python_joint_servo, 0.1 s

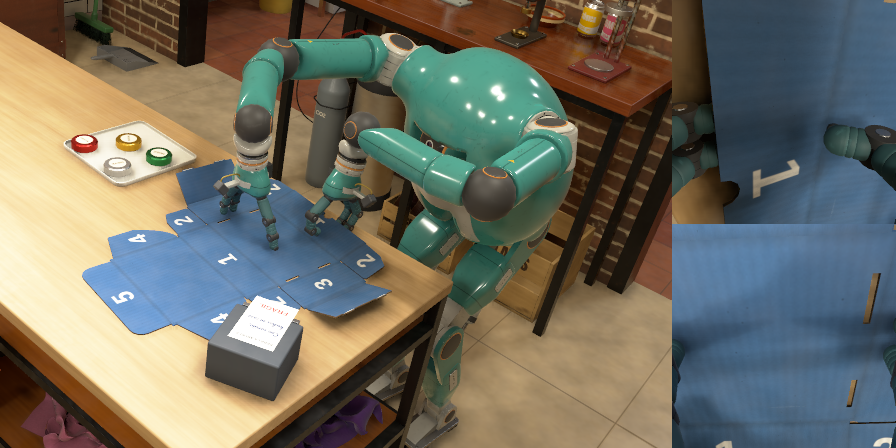R joints 122 40 -82 63 -78 91 -42, 609 -68 816, -9 0 -100, 4 -100 0, 126, tips 0 -75 146, 12 76 145, -12 74 147. L joints 118 47 -77 112 -99 87 93, 485 24 810, 21 0 -98, 98 4 21, 46, tips 0 32 129, 12 -32 131, -12 -32 131. Torso joints 329. Base. Camera 1459 980 1716, -61 -58 -54, -75 64 15
right.servo_j([2.131, 0.693, -1.437, 1.105, -1.369, 1.585, -0.737])
right.gripper.move(0.126)
right.move_thumb(0.000, -0.075, 0.146)
right.move_index(0.012, 0.076, 0.145)
right.move_middle(-0.012, 0.074, 0.147)
left.servo_j([2.060, 0.825, -1.336, 1.947, -1.728, 1.527, 1.624])
left.gripper.move(0.046)
left.move_thumb(0.000, 0.032, 0.129)
left.move_index(0.012, -0.032, 0.131)
left.move_middle(-0.012, -0.032, 0.131)
torso.move(0.329)
base.move(0.000, 0.000, 0.000)

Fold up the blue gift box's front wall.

right.servo_j([2.120, 0.679, -1.447, 1.091, -1.376, 1.580, -0.741])
right.move_thumb(0.000, -0.076, 0.145)
right.move_index(0.012, 0.072, 0.147)
left.servo_j([2.062, 0.825, -1.332, 1.941, -1.720, 1.529, 1.618])
left.gripper.move(0.045)
left.move_thumb(0.000, 0.032, 0.130)
left.move_index(0.012, -0.031, 0.130)
left.move_middle(-0.012, -0.030, 0.130)
